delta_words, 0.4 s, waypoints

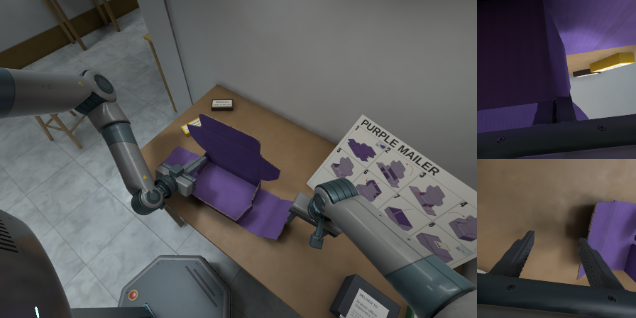R 174 709 197, -6 100 4, -85 -7 52, 75. L -154 709 447, 45 43 78, -86 0 50, 2. Base. Camera 1568, -2 84 53, 100 3 0

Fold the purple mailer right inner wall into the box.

R left 34 up 27 away 22 tipaway 11 tipleft 17 open 1 L down 7 near 1 tipaway 0 close 2 B500500500
